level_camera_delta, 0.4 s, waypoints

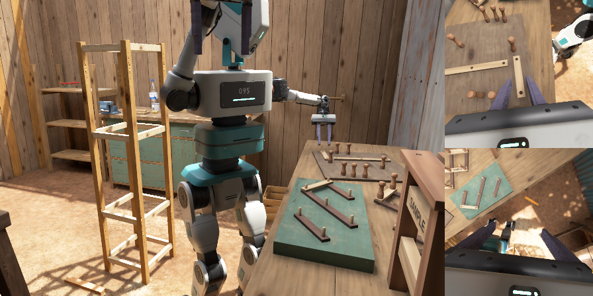R 1 -29 833, 0 100 0, -87 0 -50, 128. L 561 438 1650, -8 82 -57, -99 0 14, 40. Base. Camera 515, 0 27 96, 100 1 0

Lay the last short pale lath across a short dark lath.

R500500500 L496546468500500500500 B500500500
